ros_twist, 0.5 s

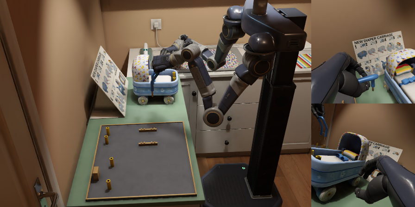R 441 -418 137, 27 64 -72, 73 35 58, 30, tips 15 24 124, 24 69 125, 7 69 125, -10 40 66, -22 39 60. L 493 3 303, 15 -56 -81, -98 3 -21, 3, tips 15 -33 124, 16 -57 125, 7 -45 63, -11 -43 56, -22 -42 51. Base. Camera 509 1392 973, 0 -85 -53, -100 2 -3

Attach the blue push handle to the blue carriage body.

right_twist: {linear: {x: 0.000, y: -0.001, z: 0.000}, angular: {x: 0.00, y: 0.00, z: 0.00}}
right_gripper: {position: 0.030}
right_thumb: {thumb_x: 0.000, thumb_y: 0.000, thumb_z: 0.000}
right_index: {index_x: 0.000, index_y: 0.000, index_z: 0.000}
right_middle: {middle_x: 0.000, middle_y: 0.000, middle_z: 0.000}
right_ring: {ring_x: 0.000, ring_y: 0.000, ring_z: 0.000}
right_little: {little_x: 0.000, little_y: 0.000, little_z: 0.000}
left_twist: {linear: {x: -0.159, y: -0.174, z: 0.031}, angular: {x: 0.00, y: 0.01, z: -0.02}}
left_gripper: {position: 0.000}
left_thumb: {thumb_x: 0.000, thumb_y: 0.000, thumb_z: 0.000}
left_index: {index_x: 0.000, index_y: 0.000, index_z: 0.000}
left_middle: {middle_x: 0.000, middle_y: 0.000, middle_z: 0.000}
left_ring: {ring_x: 0.000, ring_y: 0.000, ring_z: 0.000}
left_little: {little_x: 0.000, little_y: 0.000, little_z: 0.000}
cmd_vel: {linear: {x: 0.000, y: 0.000}, angular: {z: 0.000}}
